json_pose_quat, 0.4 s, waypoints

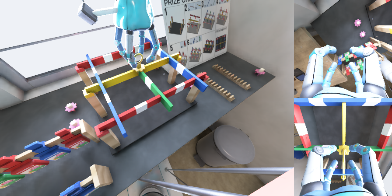R 399 -90 943, -2 0 -100, 83 -55 -2, 46, tips 0 -30 123, 29 0 124, 0 30 123, -30 0 124. L 386 284 1016, 0 0 -100, 45 -89 -1, 49, tips 0 31 123, 31 0 123, 0 -31 123, -31 0 123. Base. Head -20 54. Camera 145 -25 1110, 55 -20 -81, -34 -94 0
{"right": {"position": [0.399, -0.090, 0.943], "rotation": [0.006, -0.882, -0.472, 0.009], "gripper": 0.046, "thumb": [0.000, -0.030, 0.123], "index": [0.029, 0.000, 0.124], "middle": [0.000, 0.030, 0.123], "ring": [-0.030, 0.000, 0.124]}, "left": {"position": [0.386, 0.284, 1.016], "rotation": [0.003, -0.973, -0.230, 0.001], "gripper": 0.049, "thumb": [0.000, 0.031, 0.123], "index": [0.031, 0.000, 0.123], "middle": [0.000, -0.031, 0.123], "ring": [-0.031, 0.000, 0.123]}, "base": [0.000, 0.000, 0.000], "head": [-0.350, 0.941]}

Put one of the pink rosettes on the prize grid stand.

{"right": {"position": [0.396, -0.123, 1.002], "rotation": [0.004, -0.930, -0.367, 0.011], "gripper": 0.048, "thumb": [0.000, -0.031, 0.123], "index": [0.031, 0.000, 0.124], "middle": [0.000, 0.031, 0.123], "ring": [-0.031, 0.000, 0.124]}, "left": {"gripper": 0.048, "thumb": [0.000, 0.030, 0.123]}}
